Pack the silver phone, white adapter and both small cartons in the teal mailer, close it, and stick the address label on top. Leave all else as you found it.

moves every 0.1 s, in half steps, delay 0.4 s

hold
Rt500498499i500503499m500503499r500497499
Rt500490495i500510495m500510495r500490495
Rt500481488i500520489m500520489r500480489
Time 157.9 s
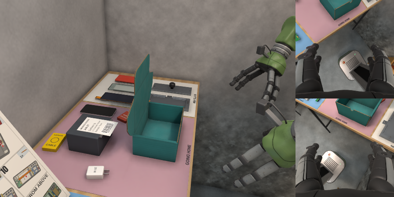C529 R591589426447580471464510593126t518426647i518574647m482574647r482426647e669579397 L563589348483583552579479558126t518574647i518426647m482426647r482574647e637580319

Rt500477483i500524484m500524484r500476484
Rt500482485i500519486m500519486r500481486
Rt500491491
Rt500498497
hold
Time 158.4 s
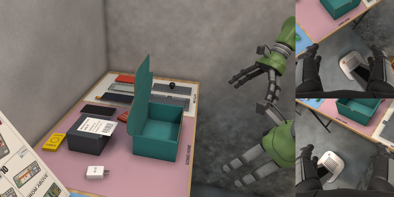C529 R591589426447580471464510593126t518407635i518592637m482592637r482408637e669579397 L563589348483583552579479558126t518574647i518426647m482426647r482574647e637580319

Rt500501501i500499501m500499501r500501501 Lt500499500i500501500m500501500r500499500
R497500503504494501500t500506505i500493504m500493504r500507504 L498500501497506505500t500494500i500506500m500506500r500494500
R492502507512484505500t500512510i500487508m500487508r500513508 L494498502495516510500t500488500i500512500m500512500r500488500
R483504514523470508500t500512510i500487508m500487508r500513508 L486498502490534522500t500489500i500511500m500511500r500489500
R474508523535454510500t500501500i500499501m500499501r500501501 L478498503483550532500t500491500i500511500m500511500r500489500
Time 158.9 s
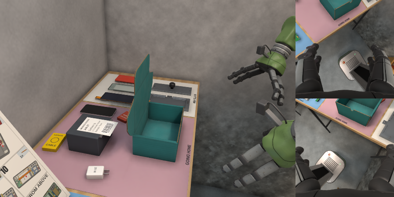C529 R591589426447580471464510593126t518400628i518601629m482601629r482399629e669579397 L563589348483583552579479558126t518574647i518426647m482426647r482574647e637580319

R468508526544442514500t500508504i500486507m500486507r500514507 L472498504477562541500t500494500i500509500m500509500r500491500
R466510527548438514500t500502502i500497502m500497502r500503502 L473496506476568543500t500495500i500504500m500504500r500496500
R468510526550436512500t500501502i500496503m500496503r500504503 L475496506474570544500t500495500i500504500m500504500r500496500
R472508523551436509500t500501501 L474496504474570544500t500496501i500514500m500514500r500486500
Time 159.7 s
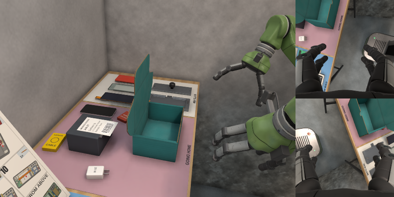C529 R580592435453586480416463540126t518414639i518585640m482585640r482415640e661579408 L554588350479588543594530486089t518554647i518449647m482449647r482551647e630577318

R475510520547432504500 L476494505471574536500
R475510520547430502500 L476494503471574534500
R475510520547430502500m500501500 L476494503471576534500
R473508521544430501500 L476496503470576532500
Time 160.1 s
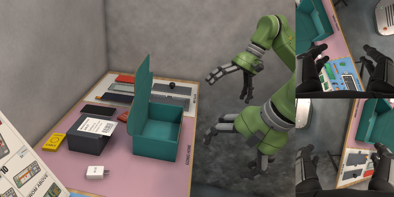C529 R574595440456589489413454481126t518416640i518584641m482583641r482416641e657579411 L548588351475590536560544433091t518554646i518447647m482447647r482553647e626575318

R473510521544430499500e487500506 L478496503470576530500e490480503
R473510521544430499500 L478494503470576530500
R475510520543430497500 L476494503469576528500
R475510522543428495500 L476496503467576529500
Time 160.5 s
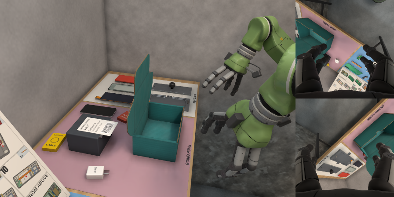C529 R568597445458591497439470427126t518415640i518585640m482585640r482415640e653578413 L542587351472591531503533406090t518553646i518447647m482447647r482553647e622573319

R474508523541428496500 L476494503466576527500
R473508521540428494500 L478494503468578525500
R473510521541428492500 L476494503468578525500
R474510523541428492500 L476496503468578525500
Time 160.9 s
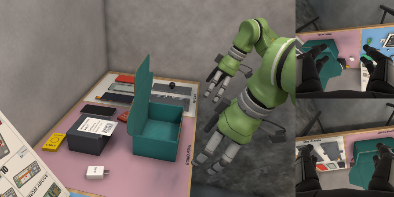C529 R562600450460591505486499401126t518415640i518585640m482585640r482415640e648577416 L537586352469591526446506416090t518553646i518447647m482447647r482553647e620569320

R474510523539428492500 L476496503467578523500
R474510523539428490500 L477494501467578523500
R473510521538430488500 L475494501467578523500
R475508520536432489500 L476494503467578521500
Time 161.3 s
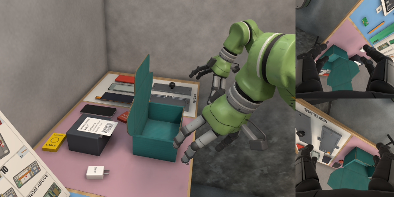C529 R555603456461591511545529416126t518415640i518585640m482585640r482415640e644576418 L530586353467592522408475468090t518553646i518447647m482447647r482553647e616566321

R480506517531444491500 L476496503464578519500
R487504512521462494500 L476494503464578519500
R494502506511478496500 L475494501466578519500
L477496501466578519500
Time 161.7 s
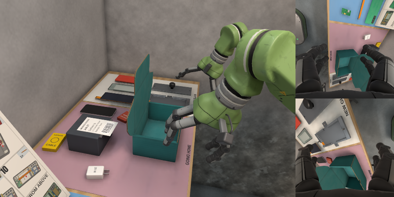C529 R549605460462591515579541454126t518415640i518585640m482585640r482415640e639574420 L525585353465592520411461523090t518553646i518447647m482447647r482553647e612563322

L475494501464580519500
L476494503464578517500
L476494503465576515500
L478496503467572514500
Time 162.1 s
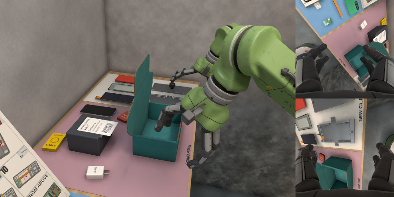C529 R547605462462591517587542474126t518415640i518585640m482585640r482415640e637574420 L519584354463592516452467581090t518553646i518447647m482447647r482553647e609560323

L482496501472560513500
L488498502480542508500
L494498500489524505500
hold
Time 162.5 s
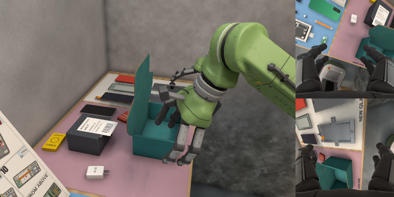C529 R547605462462591517587542474126t518415640i518585640m482585640r482415640e637574420 L514583355461591514500485599090t518553646i518447647m482447647r482553647e605557324

hold
hold
L502498499500500500500
hold
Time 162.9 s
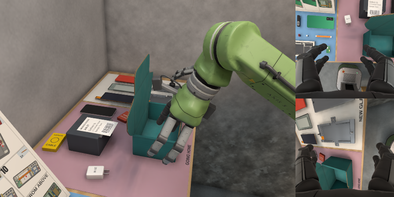C529 R547605462462591517587542474126t518415640i518585640m482585640r482415640e637574420 L512583355460591513522496598090t518553646i518447647m482447647r482553647e604556325

R504498499
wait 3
R502494499 L502494499
R502482499e500476500 L502482499
R502466499e500460500 L502468499e499472502
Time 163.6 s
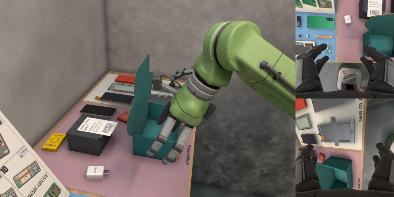C529 R548605462462591517587542474126t518415640i518585640m482585640r482415640e638574420 L512583355460591513521495598090t518553646i518447647m482447647r482553647e604556325

R502454499e500448500 L504454499e500458500
R502446499e498448501 L504446499e498450501
R502438499e496446501 L502438499e496446501
R502444499e496450501 L502444499e496450501
R502450499e498454501 L502450499e498454501
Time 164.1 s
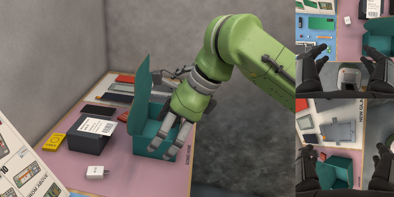C529 R547600462462591517587542474126t518415640i518585640m482585640r482415640e638567420 L512578355460591513521495598090t518553646i518447647m482447647r482553647e604551325

R502454499e498456501 L502456499e498456501
R502456499e498456501 L502456499e500456500
R502462499e500458500 L502464499e502460499
R502472499e502464499 L502474499e502466499
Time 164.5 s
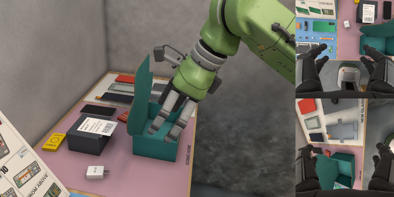C529 R548588462462591517587542474126t518415640i518585640m482585640r482415640e637556420 L512566355460591513522495598090t518553646i518447647m482447647r482553647e603540325

L503488497
hold
L502498499
hold
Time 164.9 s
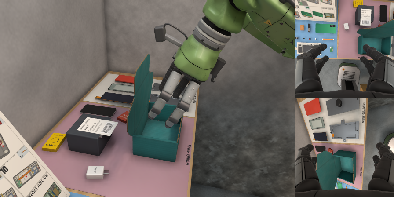C529 R547579462462591517587542474126t518415640i518585640m482585640r482415640e638547420 L512557355460591513521495598090t518553646i518447647m482447647r482553647e604531325

hold
L502498499
B505499501
B512497502
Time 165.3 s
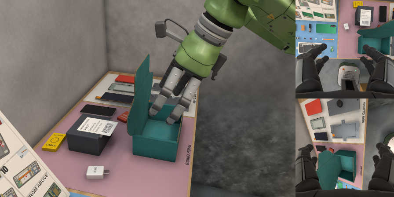C529 R547579462462591517587542474126t518415640i518585640m482585640r482415640e638547420 L512557355460591513521495598090t518553646i518447647m482447647r482553647e604531325

B521494504
B529492505
B536490506
B543489507
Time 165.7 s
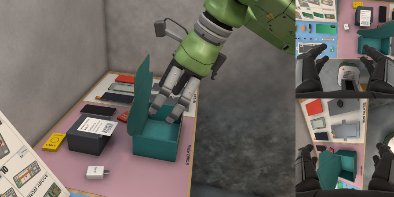C529 R546578462461591517587542474126t518415640i518585640m482585640r482415640e636547421 L511556355460591513521495598090t518553646i518447647m482447647r482553647e602531326

B548488509
B551487510
B554486510
B556485510
